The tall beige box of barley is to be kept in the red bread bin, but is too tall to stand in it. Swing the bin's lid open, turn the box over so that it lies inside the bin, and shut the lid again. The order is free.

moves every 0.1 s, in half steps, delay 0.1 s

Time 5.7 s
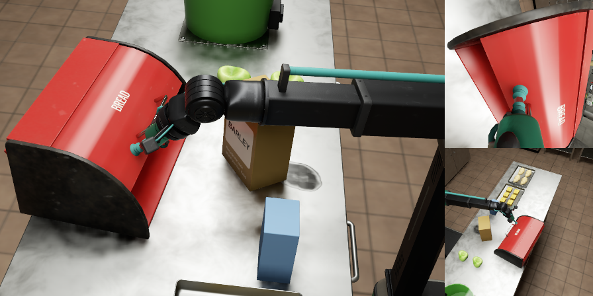C541 R466690471439579509423438517000e520654469

R432460515496500462500
R430466515496500462500
R428474516496502462500
R427480517495500464500
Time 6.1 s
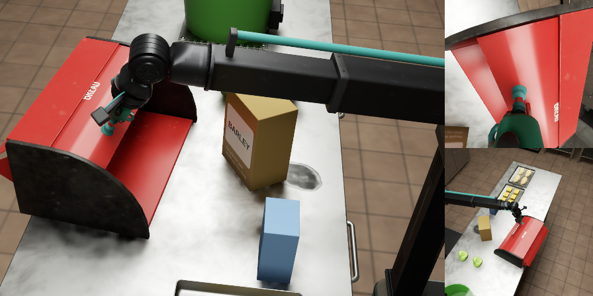C541 R452682475463593506409463520000e494641473

R437490514497500470500
R450494511498500477530
R472500506499500488500
hold
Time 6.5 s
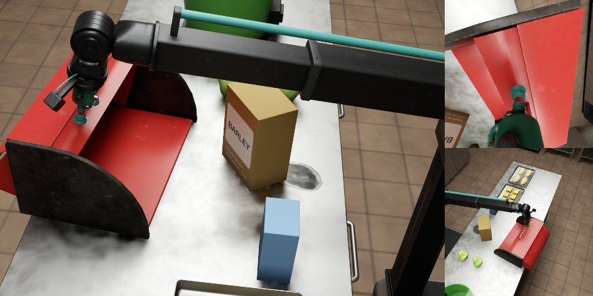C541 R442680477479598504404479520000e478637475

hold
hold
hold
hold
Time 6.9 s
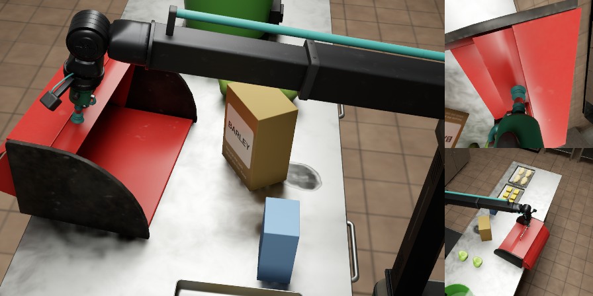C541 R442680477479598504404479520040e477637476

hold
R510480498
R521462497
R534460499496500503500
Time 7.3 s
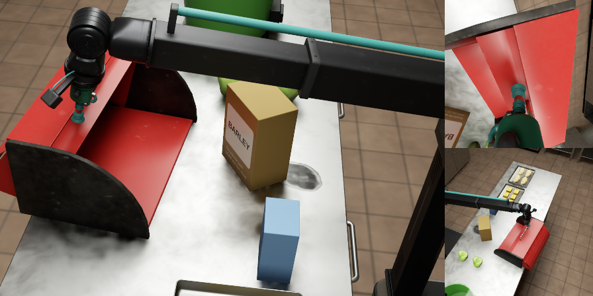C541 R444677477479598504404479520040e479633475

R545474504490498506500
R550490516482498509500
R554498527479500512500
R556504536476500513500
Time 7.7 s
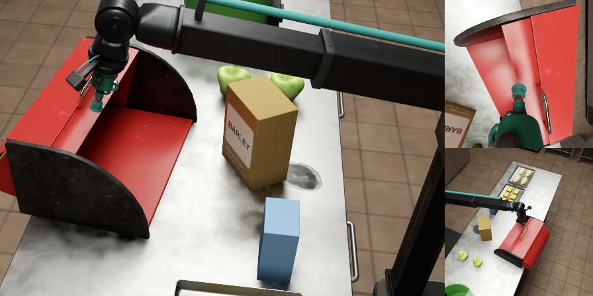C541 R453673479474597495405476522040e488631480

R557508542473500514500
R558514549471502514500
R558516553471502514500
R561518557469504514500
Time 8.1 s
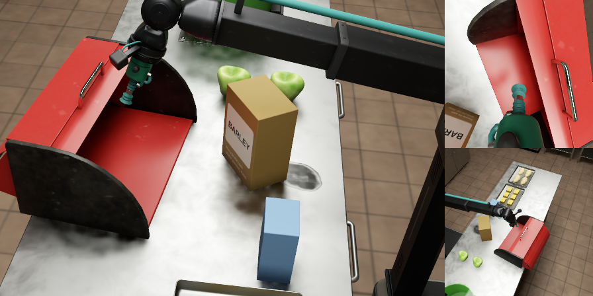C541 R467676490463589474409471529040e509637500

R563520562469506514500
R566520566469508514500
R570518566467510513500
R573516565468510511500
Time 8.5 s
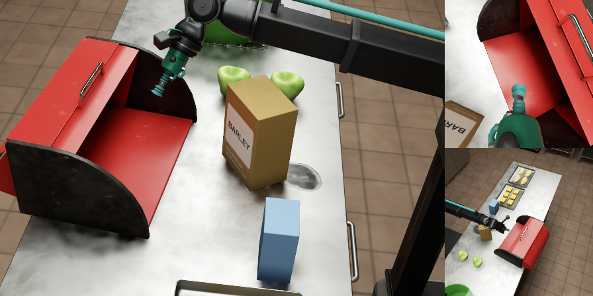C541 R479680501454578459413469539040e523644514

R577516565468512511500
R582516565469514514500
R587516563469514514500
R591518559469516514500
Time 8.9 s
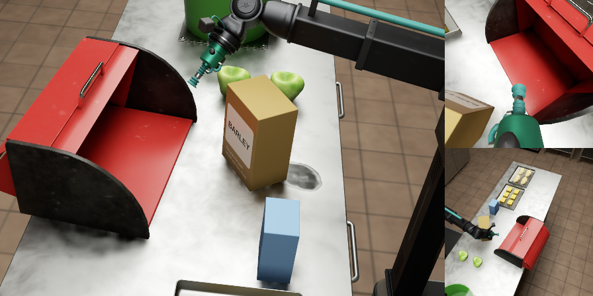C541 R499684517441560445421473556040e551657535

R594518553470516512500
R600520545469516514500
R600522536469516514500
R598526522469518514500
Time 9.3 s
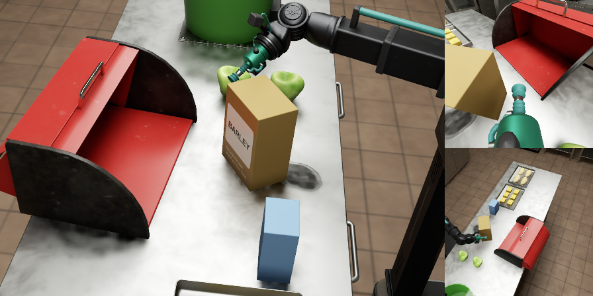C541 R520688527429539442432481570040e577669543

R597528508471518514500
R589528486472518515500
R580530468472516515500
R566530452475516514500
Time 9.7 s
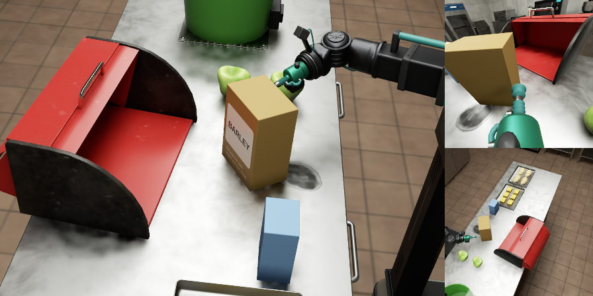C541 R538693526419521445442489581040e596679541

R554530440476516513500
R541526435481512511500
R530522439485510508500
R516516459490508506500
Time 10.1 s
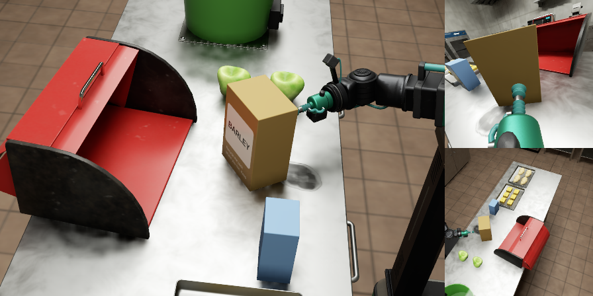C541 R548699513413504452451497587040e611690527

R508510475494504504500
R502504487
R500500496499500502500
R501500498
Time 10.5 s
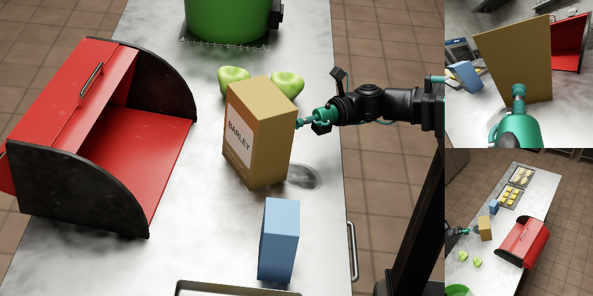C541 R550701508411500454454500589040e615694520

hold
hold
hold
R477500488500500500460
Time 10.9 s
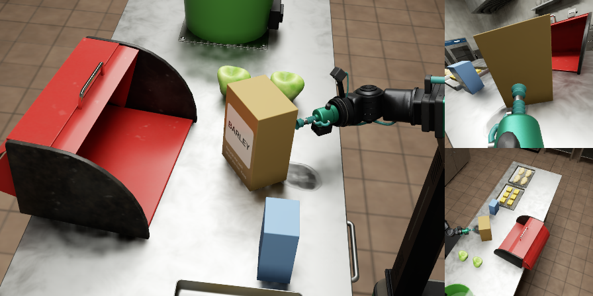C541 R550701508411500454454500589040e615694520

R456500476
R454500475
R464498482
R475498488
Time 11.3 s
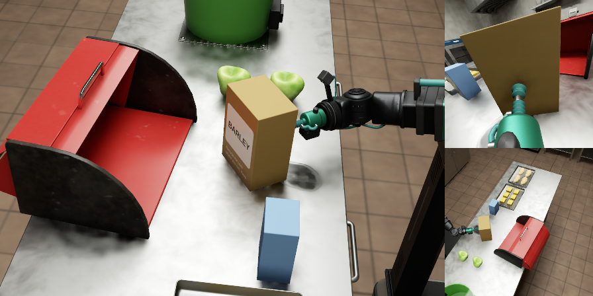C541 R541701504411500454454500589000e607695517

R481500488
R490502493
hold
hold
